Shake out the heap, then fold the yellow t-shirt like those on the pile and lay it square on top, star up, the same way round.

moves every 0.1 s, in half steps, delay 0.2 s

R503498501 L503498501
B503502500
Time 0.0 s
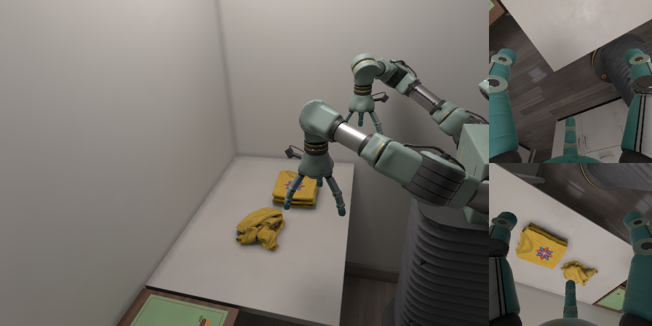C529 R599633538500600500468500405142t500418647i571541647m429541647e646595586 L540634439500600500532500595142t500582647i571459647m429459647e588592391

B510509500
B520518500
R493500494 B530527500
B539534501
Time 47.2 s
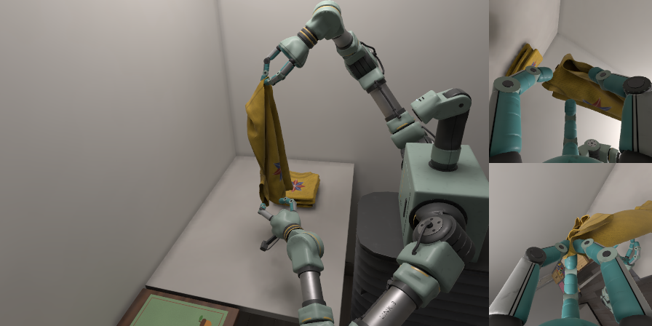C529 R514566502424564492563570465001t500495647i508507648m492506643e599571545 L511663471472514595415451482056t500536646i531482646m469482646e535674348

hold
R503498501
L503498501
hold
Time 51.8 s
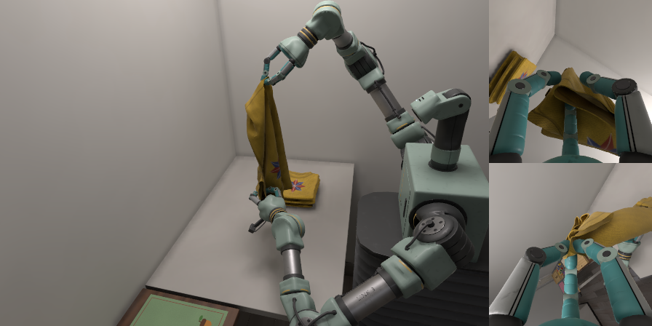C529 R514566502424564492563570465001t500495647i508507648m492506643e599571545 L503665494472514595415451482028t500522647i519489647m481489647e526680372

L502494506t500495500i495503500m505503500
Lt500495500i495503500m505503500
L503496501t500495500i495503500m505503500
Lt500495500i495503500m505503500
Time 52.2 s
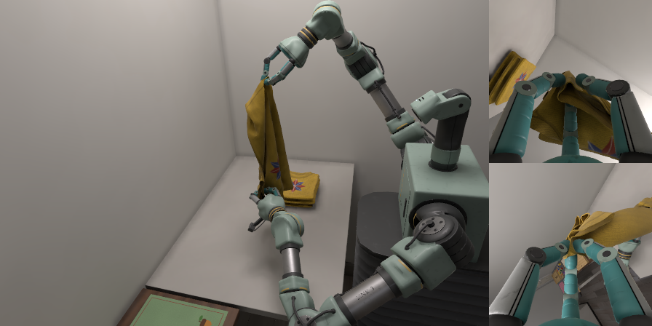C529 R514566502424564492563570465001t500495647i508507648m492506643e599571545 L503665495472514595415451482015t500516647i514492647m487492647e526680373

Lt500495500i495503500m505503500
Lt500495500i494503500m506503500
Lt500494500i494503499m506503499
Lt500493499i493504498m507504498
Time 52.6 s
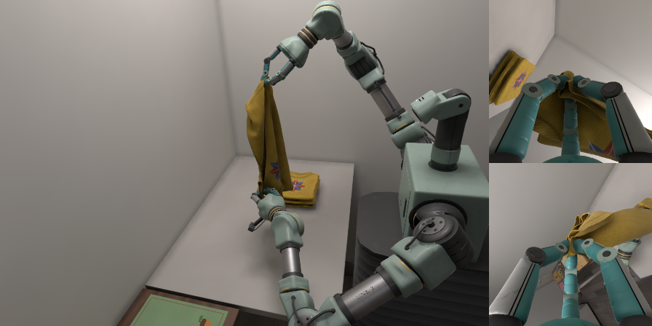C529 R514566502424564492563570465001t500495647i508507648m492506643e599571545 L503665495472514595415451482004t500510647i509495648m491495648e526680374

Lt500495499i495503498m504502498
Lt500485492i481512488m519511488
Lt500474482i468519473m532519473
Lt500467475i460524460m540523460
Lm539523461
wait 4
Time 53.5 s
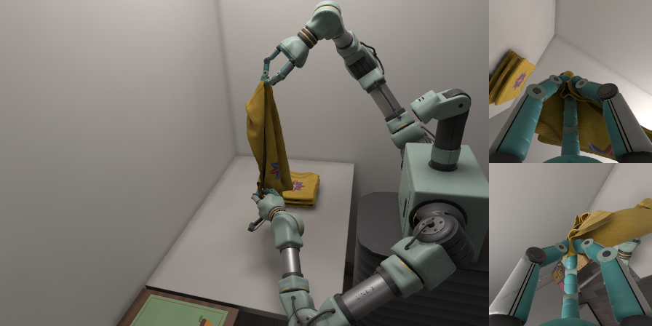C529 R514566502424564492563570465001t500495647i508507648m492506643e599571545 L503665495472514595415451482000t500508648i507496648m493496648e526680374

hold
hold
Li461522461
hold
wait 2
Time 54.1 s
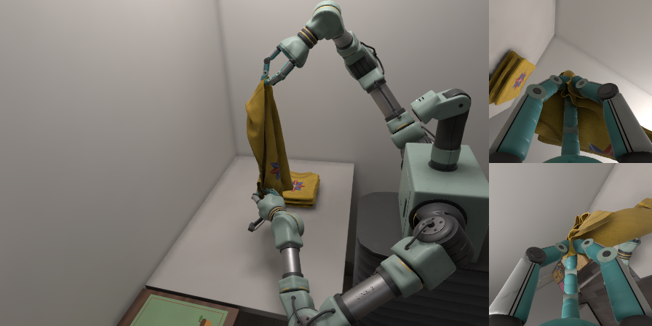C529 R514566502424564492563570465001t500495647i508507648m492506643e599571545 L503665495472514595415451482000t500508648i507496648m493496648e526680374

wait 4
R510506509 L501488491497500508500
R518516521 L497478482494502518500
R522524532498498501500 L493468473491504525500e486448467
R526526535 L492464471490504528500e485438465
R526528535497498499500 L491462469490504528500e487436464
R526528535 L493462468488506529500e490440465
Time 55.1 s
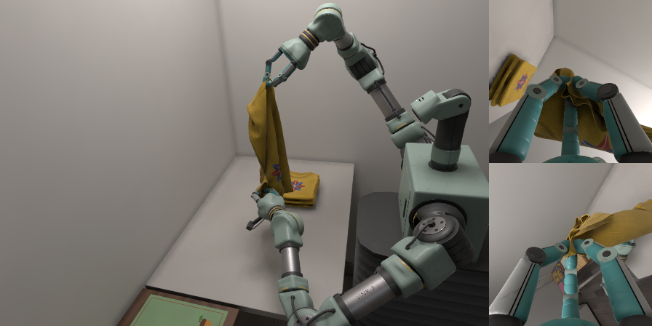C529 R516569504424564491562570465001t500495647i508507648m492506643e601573549 L502662493472514595419444484000t500508648i507496648m493496648e525676371

R526530535 L493462468489506531500e491440465
R526530535497500499500 L493460468489506531500e494438466
R527530534 L493458468490506533500
R527530534 L494456466488506533500
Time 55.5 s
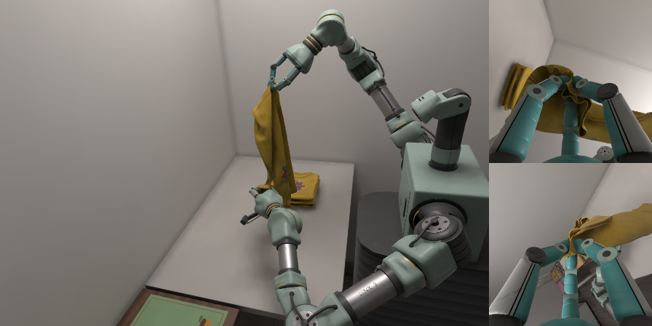C529 R519573510424564490563569464001t500495647i508507648m492506643e604577557 L501657488472515595428431490000t500508648i507496648m493496648e523666364

R527532534499498498500 L495456467488508533500
R526532535 L495456467488506533500
R525532533497498499500 L493454468489506535500
R522532532 L493454468487506536500
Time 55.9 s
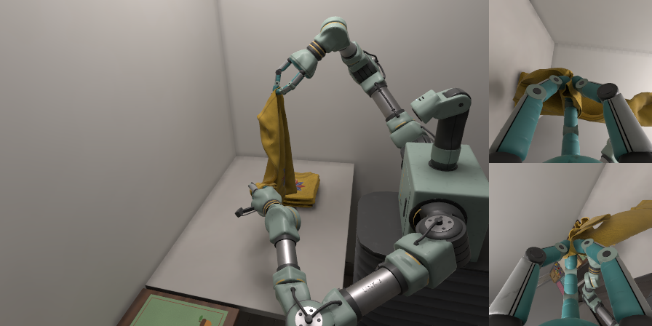C529 R524580517424564489563568464001t500495647i508507648m492506643e608582564 L499649482472516595444417498000t500508648i507496648m493496648e523655358

R523534529 L496452469487508536500
R522534527 L496452471487508536500
R522534526497498499500 L498450475488508538500e512430477
R519534525 L498450475488506538500
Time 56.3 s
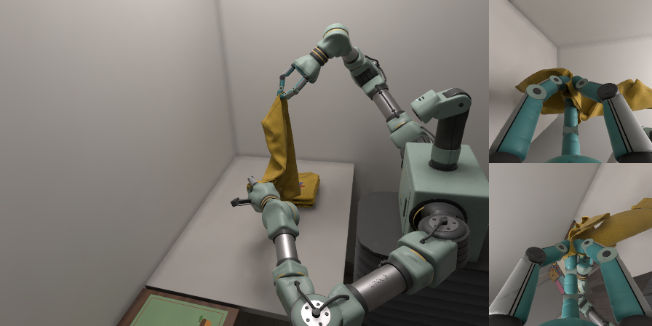C529 R528586522425565488564568463001t500495647i508507648m492506643e613588570 L497642476472518594463407507000t500508648i507496648m493496648e524644352

R516534523 L500448478488506538500
R517534519498498501500 L500448480486506539500
R515534515 L500448485486508539500
R511534511497498499500 L501448487486508539500
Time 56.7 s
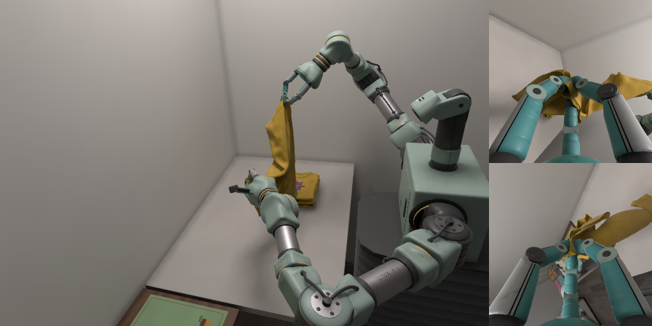C529 R531592527425565486564567463001t500495647i508507648m492506643e616594575 L497634472472519594485402515000t500508648i506495648m493496648e527633348

R508534508497500499500 L502448490486508539500
R506534504497500499500 L505446491487508540500
R505534502497498499500 L507446495486510539500e510452502
R504532500496498500500 L506444498486512539500e509452505
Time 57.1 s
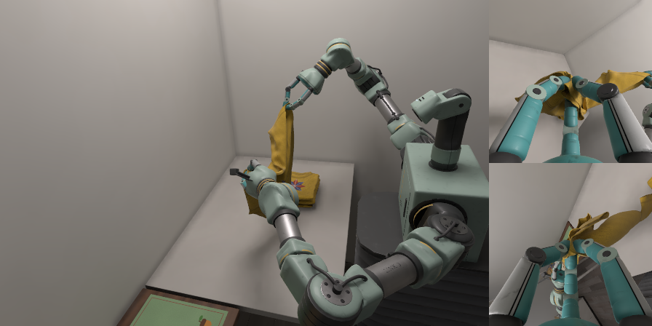C529 R532599529425564485565567463001t500495647i508507648m492506643e619599578 L496625470472520594508403523000t500508648i506495648m493496648e529624347

R503532501 L506444498483514537500
R502532499496498500500 L508446499483514537500
R502532499495498498500 L508444499483514537500
R503532497 L508444499483514537500
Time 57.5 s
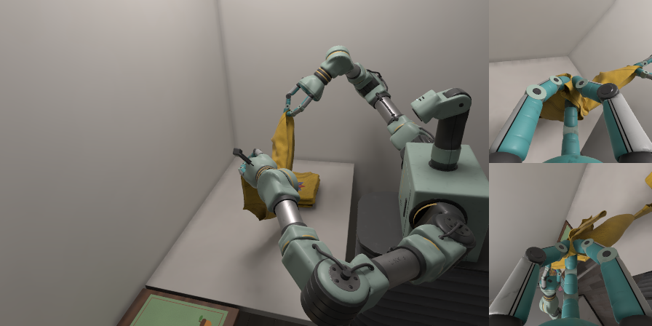C529 R533605529425564483565566462001t500495647i508507648m492506643e620603581 L497616469474522594532410530000t500508648i506495648m493497648e531616347

R503532497496498500500 L509444496483514537500
R501532497496498500500 L510444498483514537500
R501530497 L510444498483514536500
R500530496497498497500 L511444500484516535500
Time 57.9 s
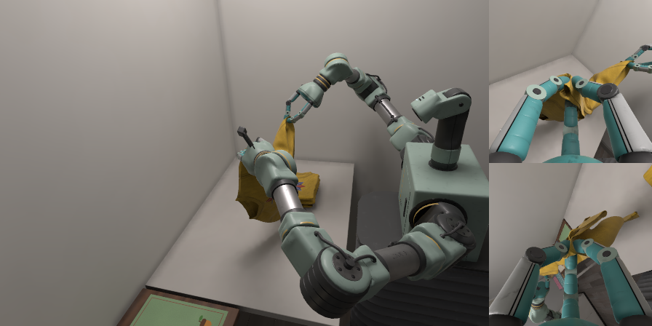C529 R533611529426565481566564461001t500495647i508507648m492506643e621607583 L498607469476527593553423535000t500508648i506495648m493497648e531611349

R500530494497498499500 L510444498484514535500
R500530494495498498500 L510444498484514535500
R501528491496498500500 L510444498484514535500
R501528491496498500500 L511444500484514535500
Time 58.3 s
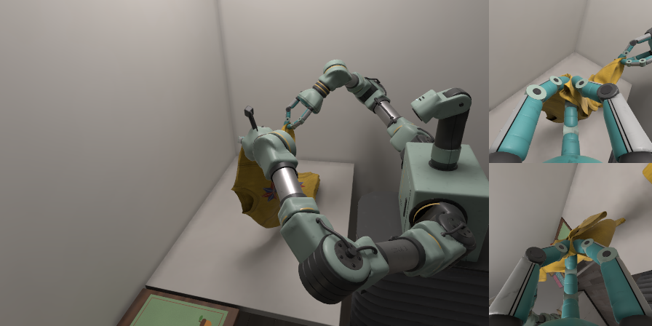C529 R532617529427565478567563460001t500495647i508507648m492506643e621611584 L499598469478531593571439537000t500508648i506495648m493497648e531606352

R500526489497498499500 L512446502484514535500
R498526490497498499500 L513446501484512535500
R499526487497498499500 L513448501485512532500
R499526487496498500500 L513448499485512532500
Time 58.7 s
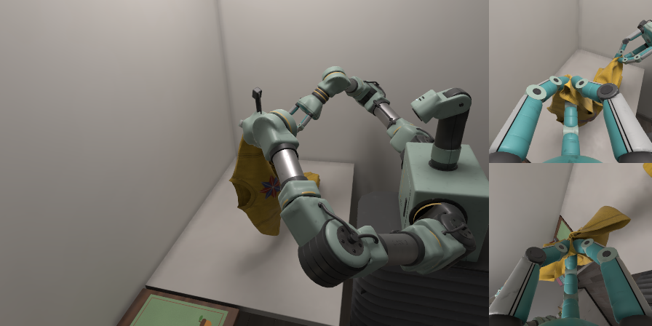C529 R532622527427564476568561460001t500495647i508507648m492506643e621614585 L501589469479536591584459535000t500508648i506495648m493497648e532601356

R498524486496498500500 L512448502487512531500
R498524486496498500500 L512450502487512531500
R496522484497498499500 L512450503486512530500
R495522483497498499500 L512452503486512530500
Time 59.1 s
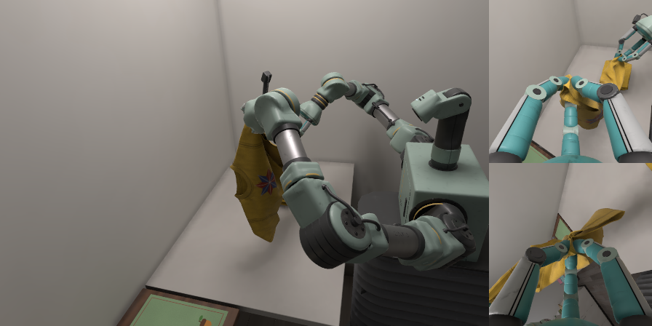C529 R531627525428564474569560459001t500495647i508507648m492506643e620617585 L502581469478539589593479532000t500508648i506495648m493496648e533594360

R496520480497498499500 L514452503486512530500
R496520480497498499500 L512454503488510529500
R496518480497498499500 L512456503488510527500
R496518480497498499500 L512458503488510527500
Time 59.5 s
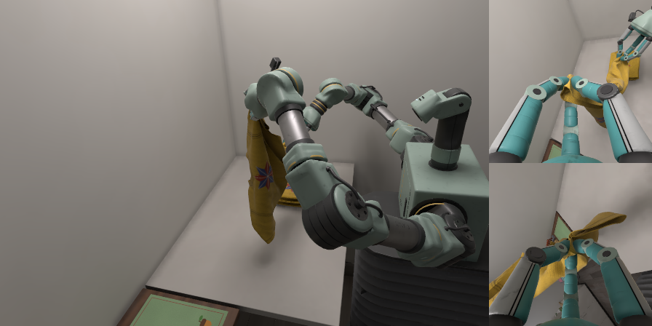C529 R530631523429564472570559459001t500495647i508507648m492506643e619618586 L504573470478543588597499525000t500508648i506495648m492497648e535589364

R496518480 L512458503489510524500
R496516480497500499500 L512460503490508524500
R498510486497500499500 L510472502494506516500
hold
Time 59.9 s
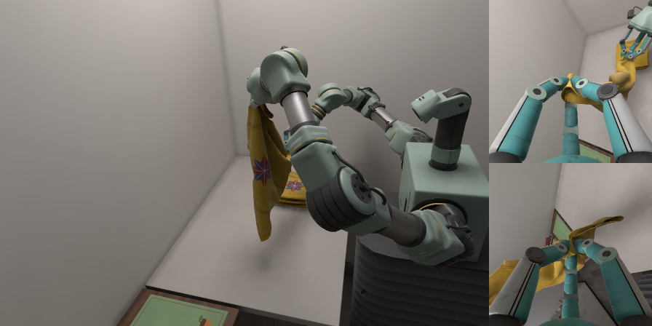C529 R529635520430564470570558459001t500495647i508507648m492506643e616620585 L506566471476546586597516519000t500508648i506495648m492497648e538583369

R500498496
hold
R501498497
hold
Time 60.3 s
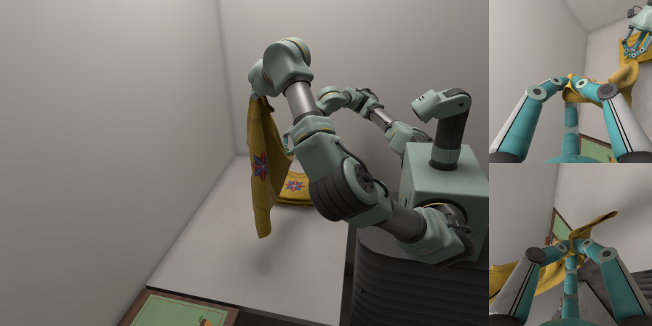C529 R529636518430564469571557458001t500495647i508507648m492506643e615620585 L507563472475547585596523516000t500508648i506495648m492497648e539580371

hold
R501498497 L503496497
hold
hold
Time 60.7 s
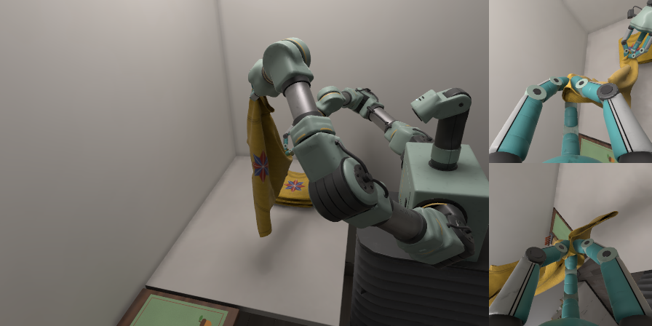C529 R529636518430564469571557458001t500495647i508507648m492506643e615620585 L507563471475547585596523516000t500508648i506495648m492497648e539580371

L503498497
R501496497
hold
hold
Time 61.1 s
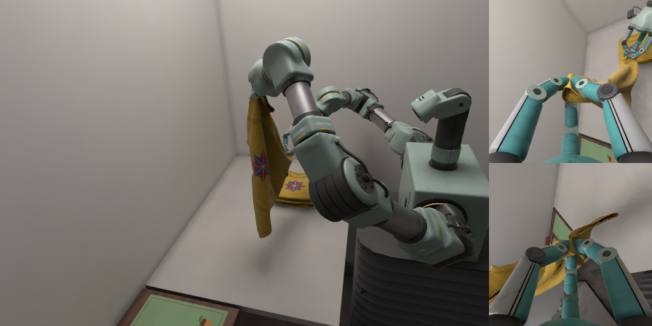C529 R529637518430564469571557458001t500495647i508507648m492506643e615620585 L507563471475547585596523516000t500508648i506495648m492497648e539580371

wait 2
R502500499498498501500t500530477i463476463
R500504500496496502500t500518486i474482476m517489486
R499506503494496502500t500488498i503499495m493503500
R497508503494496502500t500468500i527513499m473515504
R498506505494496502500t500462500i533517499m468519504
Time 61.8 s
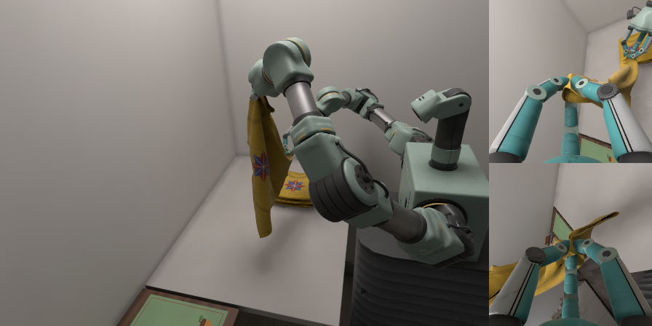C529 R528637518430564468571557458001t500494647i508507648m491506643e615621585 L507563471475547585596523516000t500508648i506495648m492497648e539580370

R500508504494494502500t500471500
R500508504493494503500t500488500i513508500m489506500
R499508503493494505500
R497508503493494503500
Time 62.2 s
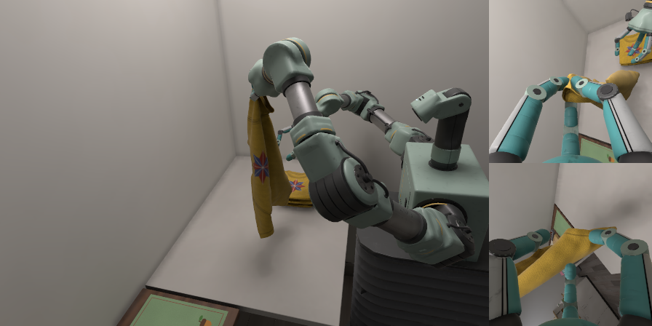C529 R528638518430562465571556458060t500461647i532518647m467519647e616624586 L507563471475547585596523516000t500508648i506495648m492497648e539581370

R497508503494494502500
R497508503493494503500
R497508503493494503500
R497508503493494503500
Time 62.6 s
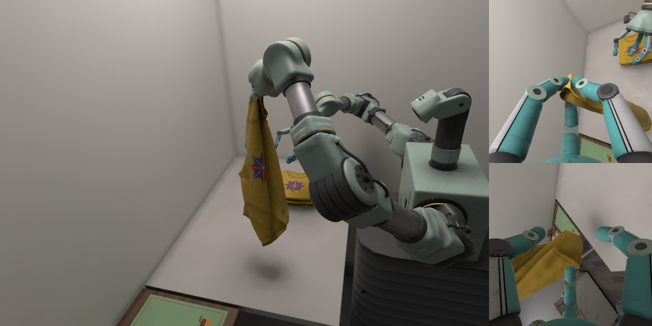C529 R527640519431559459572555458075t500455647i540523647m461522646e618627587 L507563471475547585596523516000t500508648i506495648m492497648e539580370

R498508505494494502500
R497508503494496502500
R497508503494496502500
R499506503494496502500
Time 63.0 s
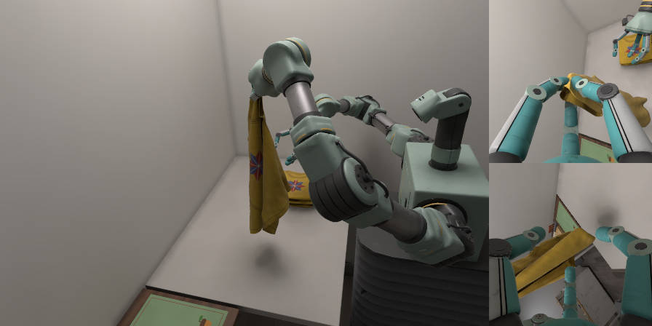C529 R526642520431556454573555459075t500455647i540523647m461522646e620630588 L507563471475547585596523516000t500508648i506495648m492497648e539580370

R499506503494496502500
hold
hold
hold
